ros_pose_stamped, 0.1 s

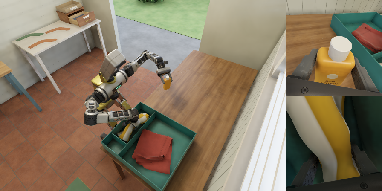R 372 -149 38, -22 3 -98, -97 11 22, 62. L 435 276 225, 75 -52 -41, -57 -82 0, 60. Base. Camera 904 -636 1180, -42 52 -74, 81 59 -5
right_pose: {position: {x: 0.3716, y: -0.1486, z: 0.0383}, orientation: {x: 0.663, y: -0.740, z: -0.082, w: 0.073}}
right_gripper: {position: 0.0617}
left_pose: {position: {x: 0.4347, y: 0.2760, z: 0.2246}, orientation: {x: 0.800, y: -0.252, z: 0.519, w: 0.163}}
left_gripper: {position: 0.0604}
base: {forward: 0.0000, left: 0.0000, turn_left: 0.000}

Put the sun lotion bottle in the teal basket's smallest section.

right_pose: {position: {x: 0.3724, y: -0.1485, z: 0.0394}, orientation: {x: 0.667, y: -0.738, z: -0.076, w: 0.067}}
right_gripper: {position: 0.0716}
left_pose: {position: {x: 0.4344, y: 0.2760, z: 0.2251}, orientation: {x: 0.800, y: -0.252, z: 0.519, w: 0.163}}
left_gripper: {position: 0.0547}
base: {forward: 0.0002, left: 0.0000, turn_left: 0.000}
